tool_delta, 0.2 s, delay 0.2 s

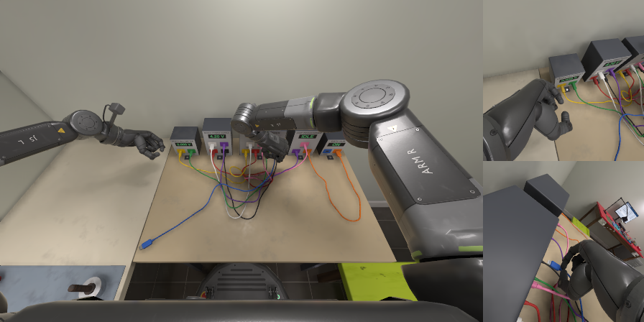R 129 515 412, 7 100 -4, 99 -7 -9, 0, tips 16 38 107, 20 52 109, 7 46 62, -10 43 56, -22 42 51. L -284 472 396, 61 74 -29, -3 -34 -94, 8, tips 18 -30 107, 18 -64 108, 7 -43 74, -10 -40 66, -21 -39 59. Base. Head 0 50. Camera 1384, 0 79 61, 100 0 0

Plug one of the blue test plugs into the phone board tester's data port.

R524495503501498510500t502508495i500492494m500500500r500500500l501500501 L500500500t500501500i499499500m500500499r500500500l500500500
